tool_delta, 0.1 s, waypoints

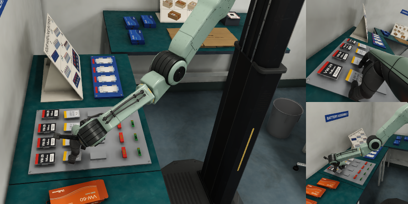R -222 879 843, -30 95 -2, -10 -1 100, 31, tips 21 21 130, 22 91 132, 8 52 90, -13 48 80. Base. Camera 911, 6 59 81, 100 -9 0

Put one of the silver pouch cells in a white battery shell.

R499499504501499499501t500500501i500500500m500500500r500500500 B500500500
